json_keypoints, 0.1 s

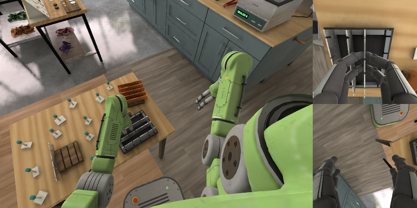R 384 -414 973, 0 0 -100, 19 98 0, 126, tips 18 -74 147, 18 74 147, -18 74 147, -18 -74 147. L 470 24 810, 1 0 -100, 97 23 1, 0, tips 19 5 146, 18 -7 146, -18 -6 146, -18 6 146. Base. Camera 99 -24 1592, 51 -17 -84, -32 -95 0
{"right": {"points": [384.3, -415.0, 1092.6, 370.3, -486.2, 972.3, 398.2, -342.8, 972.9], "thumb": [18.5, -73.8, 146.7], "index": [18.4, 73.7, 146.7], "middle": [-18.4, 73.7, 146.7], "ring": [-18.4, -73.7, 146.7]}, "left": {"points": [468.6, 24.2, 929.8, 479.4, 26.2, 809.8, 460.0, 21.5, 809.7], "thumb": [18.5, 5.5, 145.6], "index": [18.4, -6.8, 145.6], "middle": [-18.4, -6.1, 146.0], "ring": [-18.4, 6.2, 145.6]}, "base": [0.0, 0.0, 0.000]}

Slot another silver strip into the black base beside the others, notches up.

{"right": {"points": [384.1, -414.8, 1092.7, 370.1, -486.0, 972.4, 398.0, -342.6, 973.0]}, "left": {"points": [468.5, 24.7, 928.0, 479.4, 26.6, 808.1, 459.9, 21.9, 807.9], "thumb": [18.5, -18.5, 130.4], "index": [18.4, 27.3, 122.6], "middle": [-18.4, 29.5, 121.1], "ring": [-18.4, -27.2, 122.2]}, "base": [-0.1, 0.1, 0.000]}
